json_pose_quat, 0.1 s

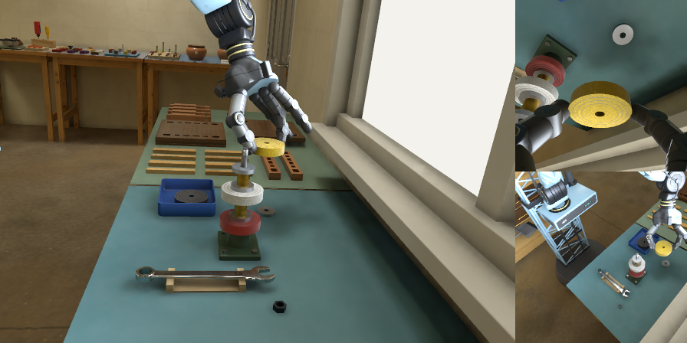R 756 124 192, 31 -35 -88, 76 65 0, 70, tips 0 -49 176, 30 113 166, 0 44 178, -30 112 166. Camera 617 -749 441, 14 93 -34, 99 -12 8
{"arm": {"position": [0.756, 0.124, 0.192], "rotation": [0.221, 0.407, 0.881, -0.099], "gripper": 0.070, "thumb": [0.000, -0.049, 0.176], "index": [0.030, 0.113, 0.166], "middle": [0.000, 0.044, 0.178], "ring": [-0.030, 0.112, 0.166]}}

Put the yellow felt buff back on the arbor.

{"arm": {"position": [0.737, 0.086, 0.230], "rotation": [0.220, 0.408, 0.880, -0.102], "gripper": 0.056, "thumb": [0.000, -0.047, 0.176], "middle": [0.000, 0.041, 0.178], "ring": [-0.030, 0.113, 0.166]}}
